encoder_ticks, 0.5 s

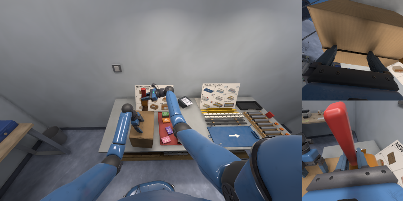R joints 3 40 61 62 -82 98, 714 -50 347, 26 87 -42, 96 -23 14, 26. L joints -17 24 84 22 -106 -79, 531 -7 209, -8 -34 -94, 97 -22 0, 94. Torso joints 825. Base. Camera 104 -13 932, 69 -12 -72, -17 -99 0
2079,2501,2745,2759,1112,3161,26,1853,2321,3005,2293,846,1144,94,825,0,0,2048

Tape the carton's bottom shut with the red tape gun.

2080,2538,2747,2761,1077,3220,0,1854,2321,2974,2288,876,1135,94,824,0,0,2048
